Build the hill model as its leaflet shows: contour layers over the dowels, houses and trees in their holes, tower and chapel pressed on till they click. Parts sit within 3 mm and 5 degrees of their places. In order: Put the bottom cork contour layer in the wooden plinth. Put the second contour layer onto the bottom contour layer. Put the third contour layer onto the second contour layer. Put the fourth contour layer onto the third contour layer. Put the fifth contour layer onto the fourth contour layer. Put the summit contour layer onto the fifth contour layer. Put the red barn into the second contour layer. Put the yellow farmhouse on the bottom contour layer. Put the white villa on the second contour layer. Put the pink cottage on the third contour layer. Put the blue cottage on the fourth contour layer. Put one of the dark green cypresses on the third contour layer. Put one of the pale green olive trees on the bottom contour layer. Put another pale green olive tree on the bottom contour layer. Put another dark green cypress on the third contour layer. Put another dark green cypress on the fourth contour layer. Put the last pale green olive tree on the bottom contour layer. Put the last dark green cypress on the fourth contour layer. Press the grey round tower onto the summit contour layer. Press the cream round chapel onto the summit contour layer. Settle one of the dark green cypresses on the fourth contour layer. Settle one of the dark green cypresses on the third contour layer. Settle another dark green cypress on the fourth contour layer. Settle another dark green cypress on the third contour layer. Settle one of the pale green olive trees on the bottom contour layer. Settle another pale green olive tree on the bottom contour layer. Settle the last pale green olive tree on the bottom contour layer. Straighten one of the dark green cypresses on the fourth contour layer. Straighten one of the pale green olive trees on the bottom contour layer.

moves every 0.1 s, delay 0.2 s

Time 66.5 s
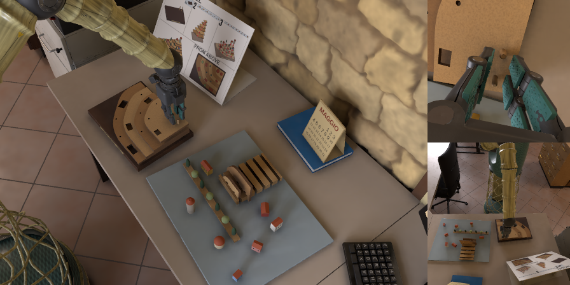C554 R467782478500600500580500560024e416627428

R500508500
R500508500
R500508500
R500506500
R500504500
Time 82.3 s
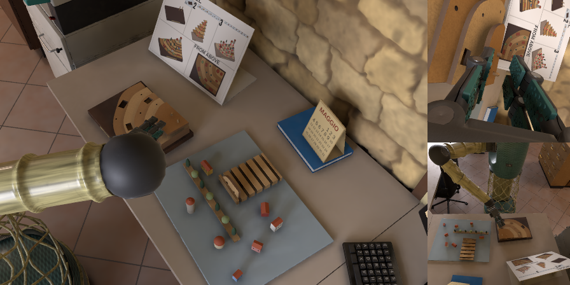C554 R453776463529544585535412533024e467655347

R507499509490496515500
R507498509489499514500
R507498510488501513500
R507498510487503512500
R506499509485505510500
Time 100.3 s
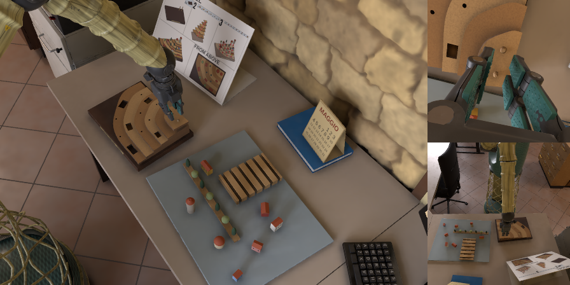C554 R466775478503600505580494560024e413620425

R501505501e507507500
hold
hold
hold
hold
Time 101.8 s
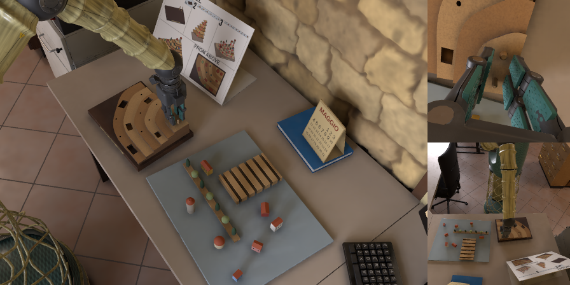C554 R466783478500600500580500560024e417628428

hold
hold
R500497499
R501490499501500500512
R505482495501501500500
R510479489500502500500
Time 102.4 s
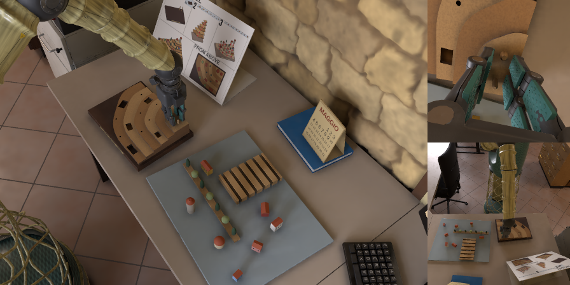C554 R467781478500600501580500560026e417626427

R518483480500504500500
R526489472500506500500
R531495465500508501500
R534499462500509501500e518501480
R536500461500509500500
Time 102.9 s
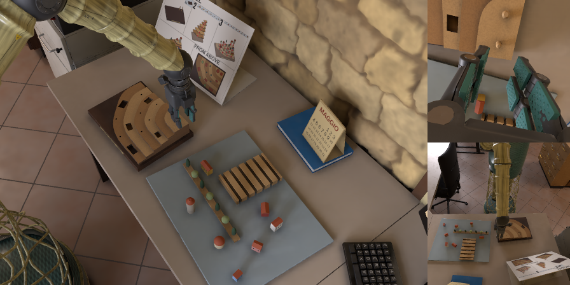C554 R478774466499600501585500552036e422621417

R536499461499509500500
R536499460499509500500
R536500460500509499500
R535500461500509499500
R535500461499509500500
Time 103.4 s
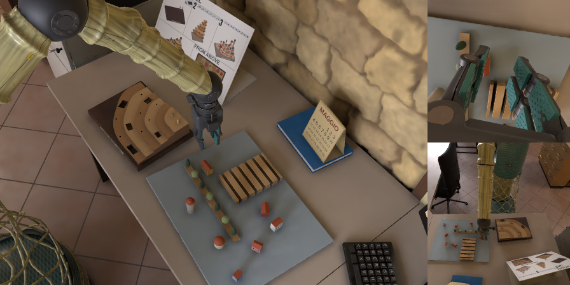C554 R501774442500600501594500535036e433623405

R536500460499509500500e517508481
R536500461500509500500e516508481
R535500461500509500500
R534502463500508499500
R530507467500507499500
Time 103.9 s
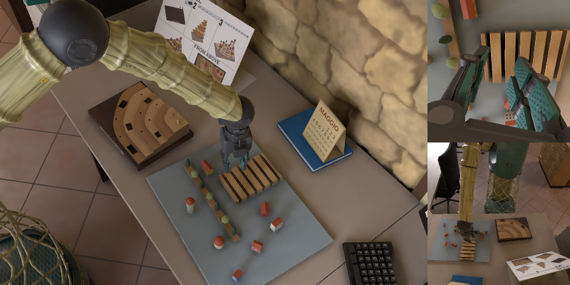C554 R521774421499600501598501518036e444627393

R526512471499507499500
R522518476499506500500
R519522480500505500500
R516523482500504499500
R514520484500503499500
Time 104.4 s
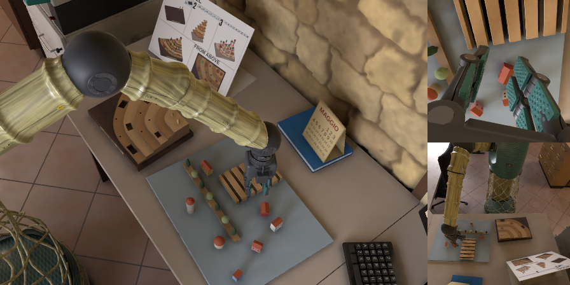C554 R534782408499600500600501507036e453638384

R510515488500502499500
R507511492500502499500
R503505496
hold
hold
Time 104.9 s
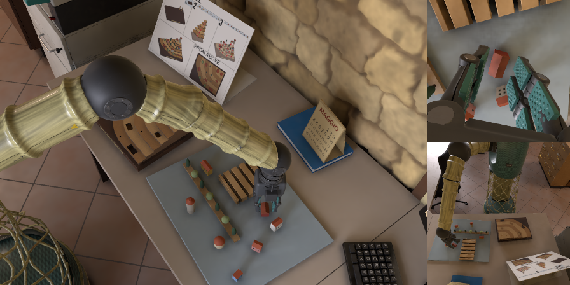C554 R539790402500600500600500503036e457646381

hold
R500502501500500500496e499502504
R500505500
R499508500
R499510500
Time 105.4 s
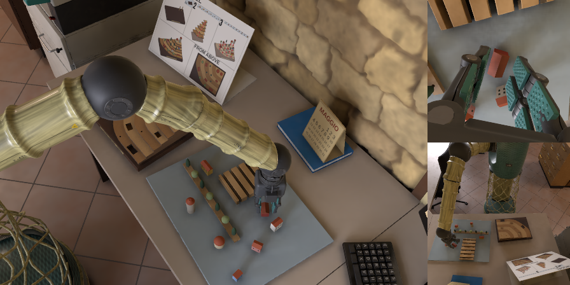C554 R539791402500600500600500503032e457647382

R500510500
R500507501
R499504500
R499501500
hold
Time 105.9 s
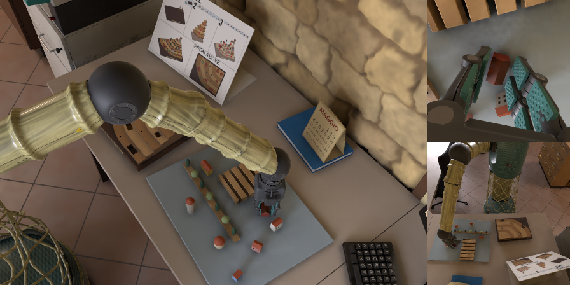C554 R539795402500600500600500503032e458650382

R499499500500501500468
hold
hold
hold
R500499500
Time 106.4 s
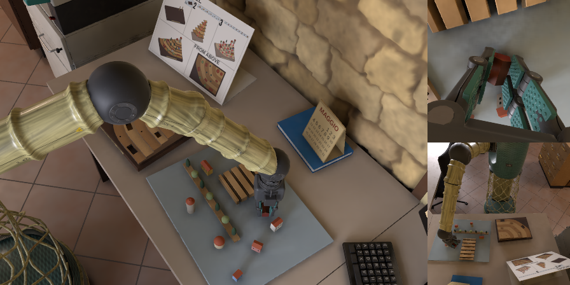C554 R539795402500600500600500502023e458650382

R500496500
R500492500
R499488501
R499487501
R500491500
hold
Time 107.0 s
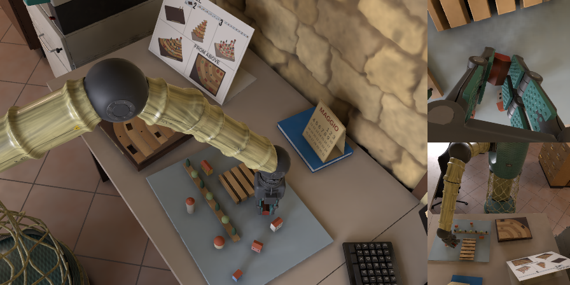C554 R539791402500600500600500502023e457647382

hold
R500500501
hold
hold
hold
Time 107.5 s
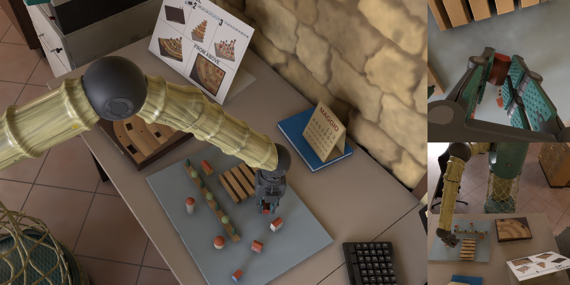C554 R539790402500600500600500502023e457646382

R499499501
hold
hold
hold
hold
R494495505
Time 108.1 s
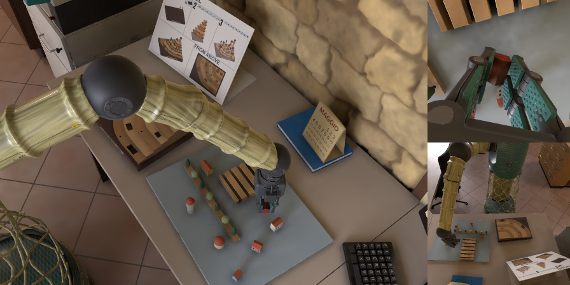C554 R539790402500600500600500502023e457646382

R487490511500501500500
R479484519500502500500
R473480525500503500500
R468477528499503500500
R466476530499503501500e475472525
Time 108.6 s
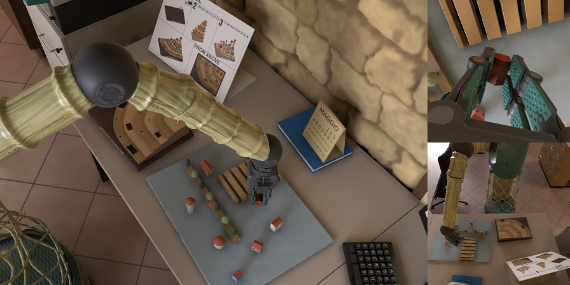C554 R528783411500600501600500499023e451637387

R465478532500503501500e474475525
R464483533500503501500e474478524
R463489533500503501500e475483525
R463493534500504501500
R462497535500504501500
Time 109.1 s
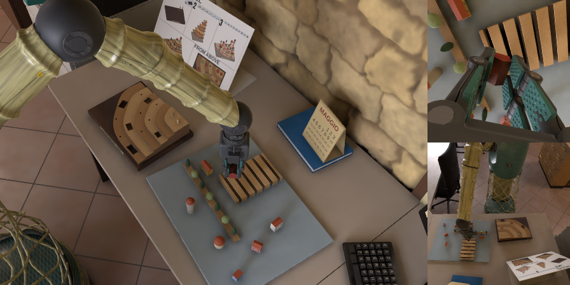C554 R508774428500600500600500492023e437624401

R461499535500503500500
R461500535500503500500
R461499535500504501500
R462499535500504501500e473496527
R461500535500504500500e471497528
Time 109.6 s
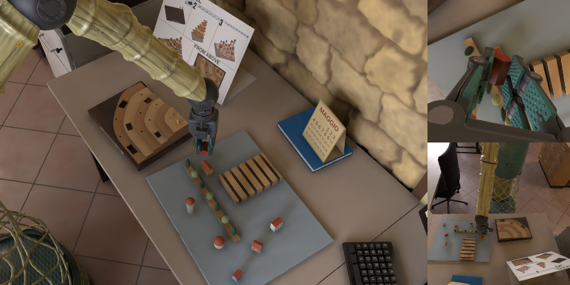C554 R489773445500600500599500486023e423619415

R462500535500503500500e476496520
R461500535500503501500e485495509
R462500534500504501500e490495504
R462500534501504501500e493495502
R461499535501504500500e494496502
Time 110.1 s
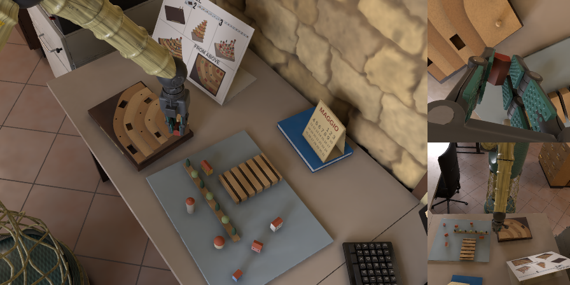C554 R467773464499600499598500479023e410617425

R461499535500503500500e494498503
R462500534500503501500e495501504
R462501534500504501500e497502504
R464503532500504501500e500504504
R466506530501503500500e502507505
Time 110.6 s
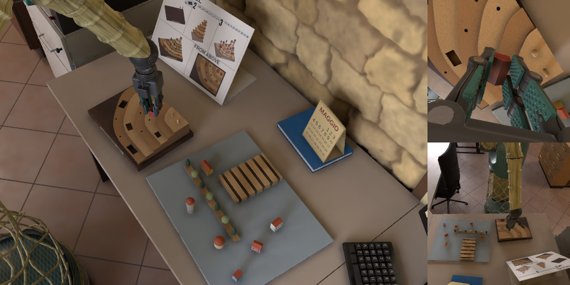C554 R443773485499600499596500471023e406616427

R470509527501502500500e503511506
R474511524500502501500e504513507
R476514522500503501500e506516507
R477515521e506517508
R478515519501502500500e507517507
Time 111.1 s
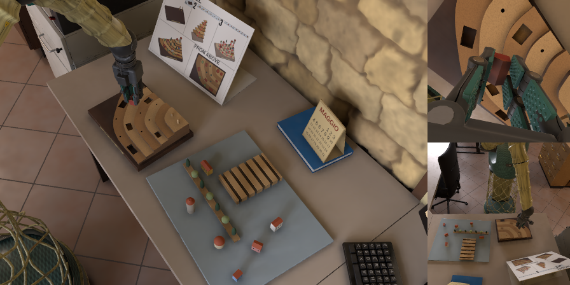C554 R427779499499600499594501466023e407623432

R480513517501502500500e507515505
R485510513e505513505
R490506509500501500500e502509504
R494503505e502505502
R498501501
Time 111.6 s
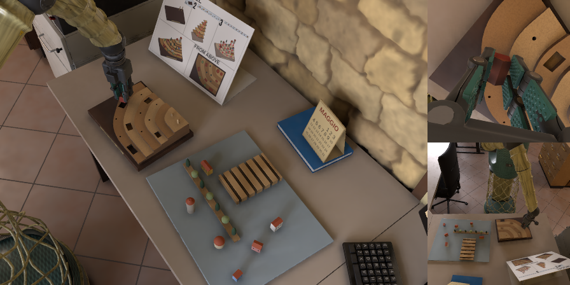C554 R419785506499600499593501464023e410630435

hold
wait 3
R500500500
R501500500
hold
hold
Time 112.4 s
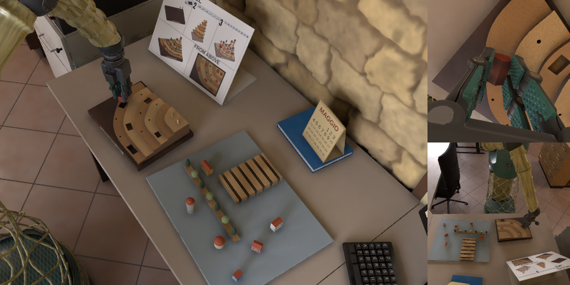C554 R419785506499600499593501464023e410631435

hold
R499501499
R499502497e503501498
R499503496e505502497
R499504496e504502498
R498504496e504502498
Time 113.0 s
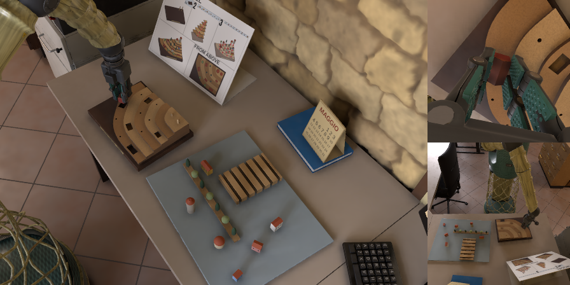C554 R419786505499600499593501464023e411631434

R498504496500501499500e504502498
R499504497
R499505498e505504499
R499506499e507506498
R500506499e507506498
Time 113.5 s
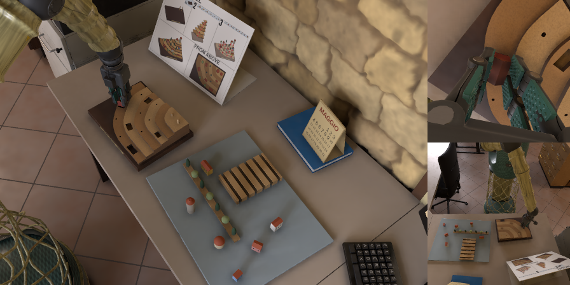C554 R418789503500600499593500463023e413633434

R500504500e505505498
R500503500
R500503500501500500510
R500501500501500500509
hold
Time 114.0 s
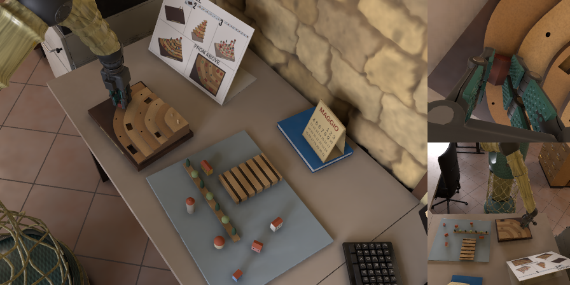C554 R418791503500600500593500463023e416635433

hold
hold
hold
R500497500
R500493500
R501487499500499500500
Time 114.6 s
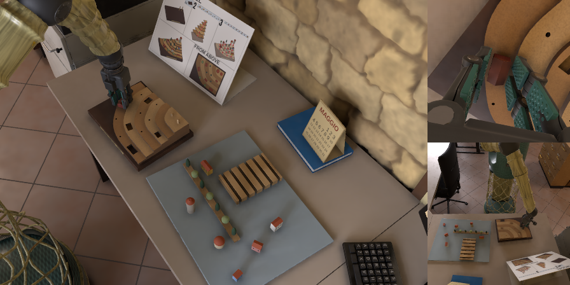C554 R418790503500600500593500463032e416635433

R503482497500498500503
R509480491500496500503
R516480485499494500500
R525481478500491500500
R531484473500489500500
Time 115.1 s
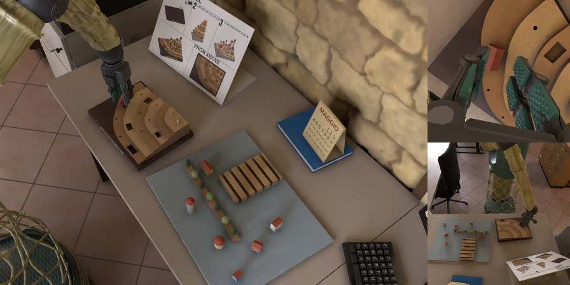C554 R422781500500600500595500469035e418628426

R535488469500487501500
R536491468500486500500e531498461
R537495467499486500500
R537498467499487500500
R537500467500487500500
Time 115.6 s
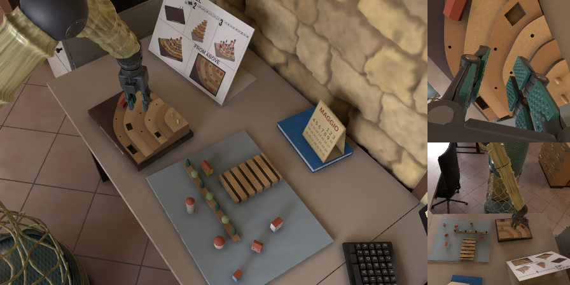C554 R444775481499600500600501496035e434625406

R537501466500486500500
R537500466500486500500e524508461
R537500467500486500500e523509461
R537500467500486499500e521509461
R537500467500486499500
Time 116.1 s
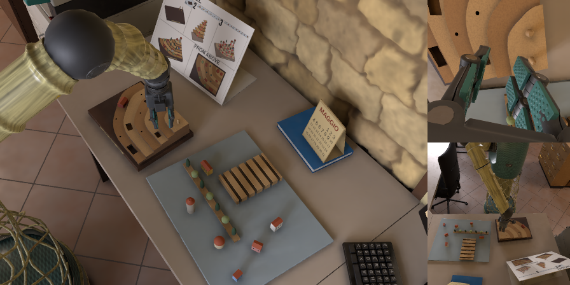C554 R463775465499600501598501520035e448628385

R537500467499486500500
R537500467499486500500
R536501469500487500500
R534501470500487499500e512513466
R528505475500489499500
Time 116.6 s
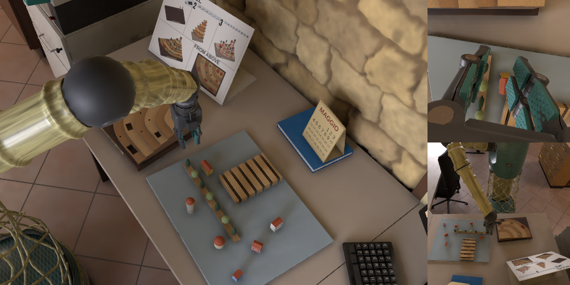C554 R486775445499600500588501548035e457634364

R520510482500493500500
R512516491500496500500
R505519496
R501520499
R500518500
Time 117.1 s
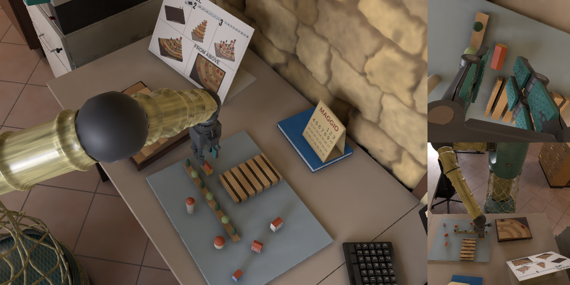C554 R494782439499600500582501557035e462642356

R499514500
R499510500
R500505500
hold
hold
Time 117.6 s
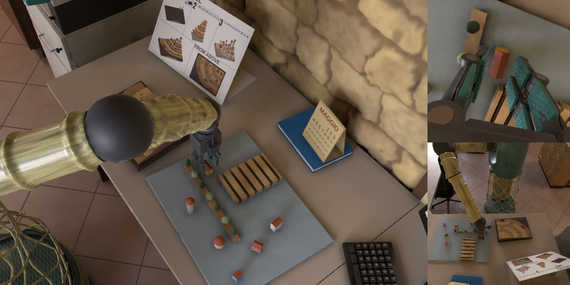C554 R494789438499600500583500556035e463646359

R499502500500498500495
R499505500e502505499
R500509500500498499500e502507502
R500512501500498499500e502508503
R499511501
R500507500
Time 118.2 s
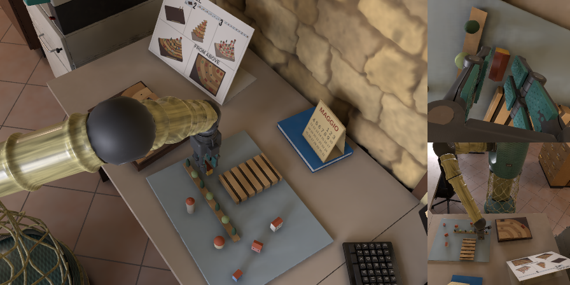C554 R494792438500600500581500559030e464649360

R500503500
hold
hold
R500500500500500500470
hold
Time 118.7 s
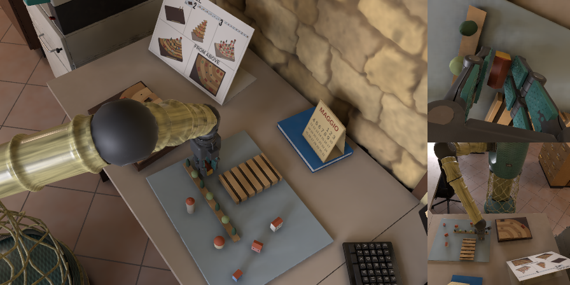C554 R494795439500600501581500559030e464650360

hold
hold
R500499501
R500496501
R499492500
R499488500
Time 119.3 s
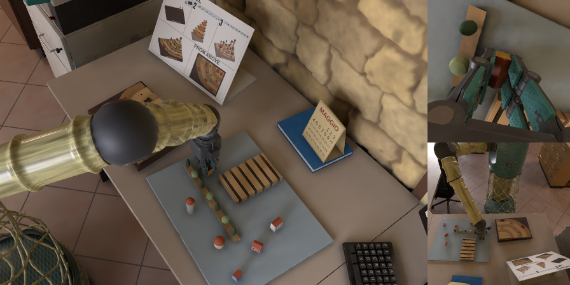C554 R494795439500600500581500559019e464650360

R500487500
R500492500
hold
hold
R499491500
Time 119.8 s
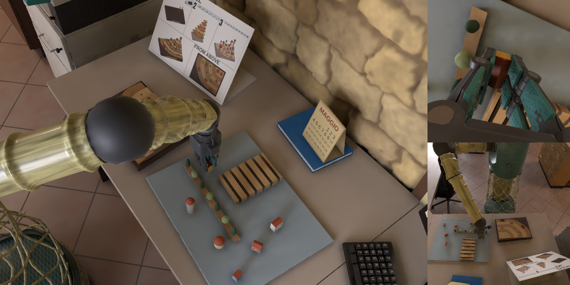C554 R494790439500600501581500559019e463647359

R498482501
R492475503
R485475504499499500500
R474480508e492481501
R464488511500499501500
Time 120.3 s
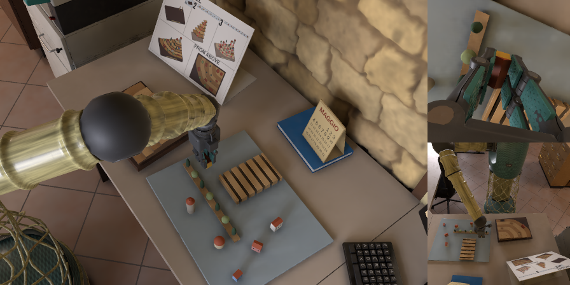C554 R491780439500600500580500560019e460639357

R456494514500498501500
R452498515
R451499515499498500500
R451500515e488487524
R451500515500498501500
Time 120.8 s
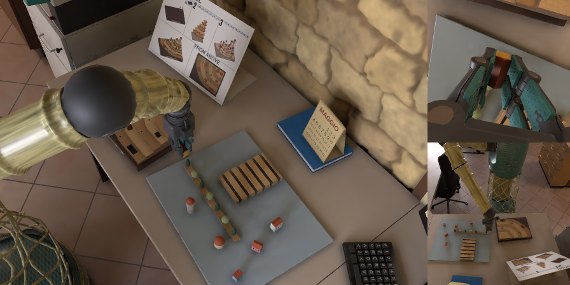C554 R469777445500600500579500562019e454630367

R451500514
R452500515500498501500
R453500515
R461504512500498500500e487494527
R469509509
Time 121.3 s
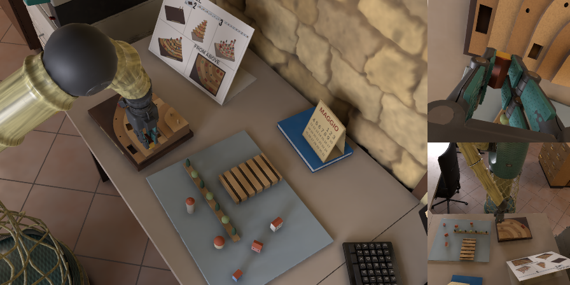C554 R442777453500600499576501565019e445623383

R481513505
R491515503
R497513501
R499510500
R499505500
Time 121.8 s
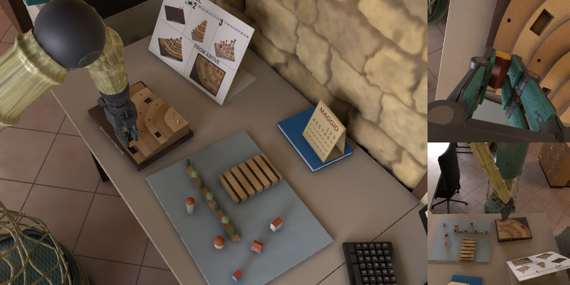C554 R430783456500600499576501566019e442625393

hold
hold
R500500500
hold
R501501499
R502503498
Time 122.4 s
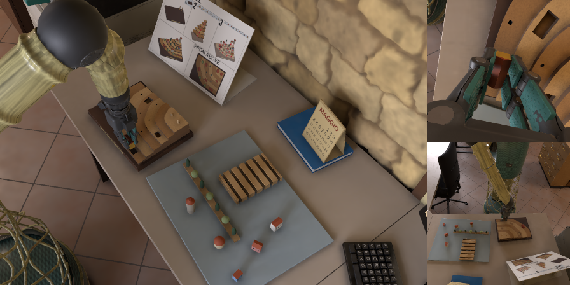C554 R430785456500600500576501566019e442625394

R503504497
R503504496
R503503497
R502503497
R501504498
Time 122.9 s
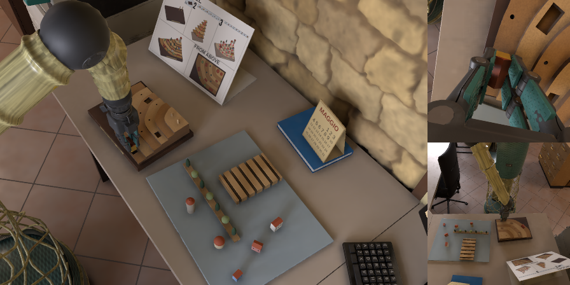C554 R432787455500600499575501566019e443626394

R501505499501500500500
R501505500
R500504500
R499504500
R499503500500500500510
